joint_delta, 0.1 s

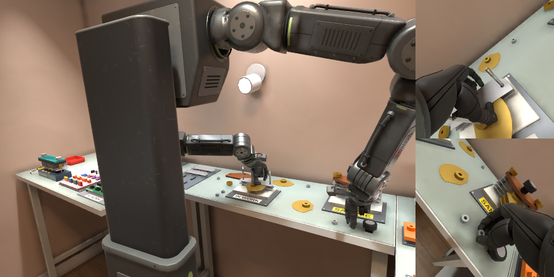R joints 1 81 -74 98 -61 -23 140, 258 -429 13, 0 0 -100, 99 12 0, 8, tips 12 30 104, 20 51 105, 5 49 105, -8 34 50, -18 34 45. L joints 21 0 -70 78 -12 -65 70, 404 -124 38, -1 -9 -100, -99 13 0, 23, tips 14 -15 90, 14 -64 92, 5 -37 55, -8 -35 49, -18 -34 44. Torso joints 882. Base. Camera -497 -403 425, 85 48 -20, 47 -88 -8

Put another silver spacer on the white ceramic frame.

R501507500510508499493492t500507498i499497499m500496498r500500500l500500500 L500500500500500500500485t500497499i500505499m500500501r500500501l500500501 B500500500
